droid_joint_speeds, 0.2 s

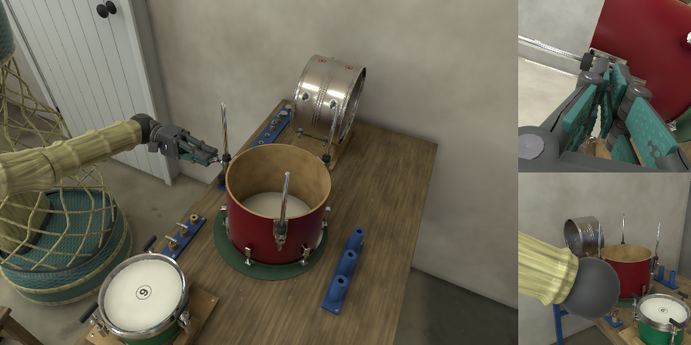R joints 50 45 89 105 -34 95 16, 781 -284 936, 87 -49 0, -3 -6 -100, 5. Torso joints 820. Base. Camera 904 -971 1556, 2 71 -70, 100 0 2

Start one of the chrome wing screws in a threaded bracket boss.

[-0.01, 0.02, 0.01, 0.03, 0.00, -0.01, 0.12, 0.82, 0.000, 0.000, 0.000, 0.00]
